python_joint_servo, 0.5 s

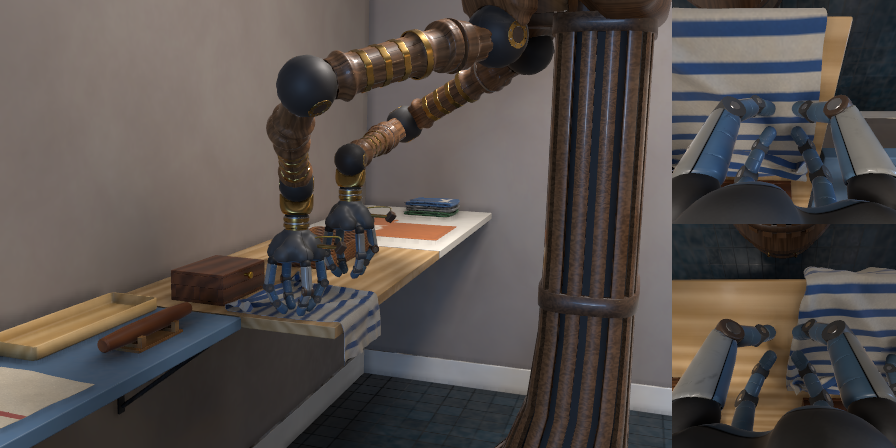R joints 28 65 -111 113 59 -82 47, 476 14 58, 0 0 -100, 71 71 0, 41, tips 0 -30 179, 30 0 179, 0 30 179, -30 0 179. L joints 56 79 -128 114 62 -62 24, 515 263 19, 0 0 -100, -71 71 0, 40, tips 0 30 179, 30 0 179, 0 -30 179, -29 0 179. Torso joints 465. Base. Camera -209 1913 494, 35 -92 -16, -93 -36 1
right.servo_j([0.485, 1.136, -1.939, 1.971, 1.022, -1.436, 0.821])
right.gripper.move(0.041)
right.move_thumb(0.000, -0.030, 0.179)
right.move_index(0.030, 0.000, 0.179)
right.move_middle(0.000, 0.030, 0.179)
right.move_ring(-0.030, 0.000, 0.179)
left.servo_j([0.976, 1.386, -2.228, 1.997, 1.077, -1.075, 0.427])
left.gripper.move(0.040)
left.move_thumb(0.000, 0.030, 0.179)
left.move_index(0.030, 0.000, 0.179)
left.move_middle(0.000, -0.030, 0.179)
left.move_ring(-0.029, 0.000, 0.179)
torso.move(0.465)
base.move(0.000, 0.000, 0.000)

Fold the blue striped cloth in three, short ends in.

right.servo_j([0.474, 1.132, -1.933, 1.965, 1.021, -1.439, 0.826])
right.move_ring(-0.031, 0.000, 0.179)
left.servo_j([1.007, 1.407, -2.246, 1.982, 1.091, -1.045, 0.382])
left.gripper.move(0.042)
left.move_thumb(0.000, 0.032, 0.180)
left.move_index(0.030, 0.001, 0.179)
left.move_middle(-0.001, -0.029, 0.180)
left.move_ring(-0.032, 0.000, 0.179)
